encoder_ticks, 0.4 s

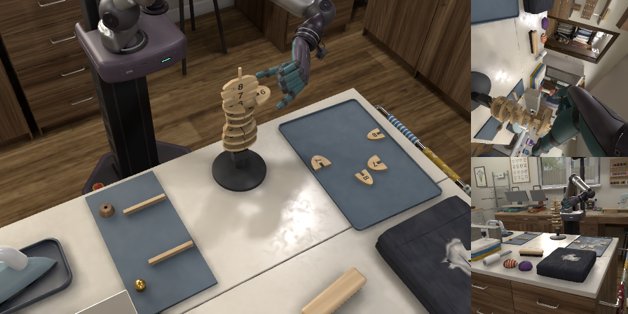R joints -41 44 0 67 111 -91 -141, 581 182 1147, -12 -90 -42, 99 -13 -1, 72, tips 15 -12 123, 15 106 124, 6 44 74, -10 41 66, -21 39 59. Torso joints 713. Base. Camera 1324 -360 1950, -56 34 -75, 50 86 1
1584,2554,2051,2811,3315,1016,439,72,15,-12,123,15,106,124,6,44,74,-10,41,66,-21,39,59,713,0,0,2048

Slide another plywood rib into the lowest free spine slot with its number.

1542,2451,2056,3022,3165,1179,545,72,15,-12,123,15,106,124,6,44,74,-10,41,66,-21,39,59,713,0,0,2048
